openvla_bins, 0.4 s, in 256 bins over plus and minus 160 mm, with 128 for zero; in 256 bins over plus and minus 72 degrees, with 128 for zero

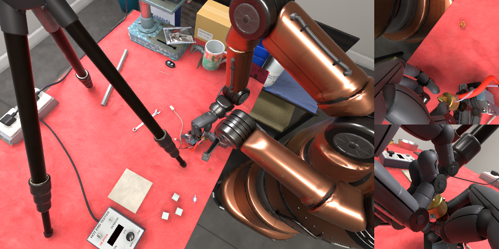R 40 62 690, -17 87 46, -93 2 -38, 0, tips 12 45 101, 17 31 101, 4 29 98, -8 37 47. L 69 43 650, -59 -12 80, -69 -42 -58, 7, tips 15 -25 90, 15 -53 92, 5 -36 62, -8 -34 56. Camera 1466, 6 -41 -91

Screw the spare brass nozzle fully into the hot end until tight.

128 128 128 128 128 128 0 128 128 128 128 128 128 128 128 128 128 128 128 128 130 128 119 127 143 23 128 128 128 128 128 128 128 128 128 128 128 128
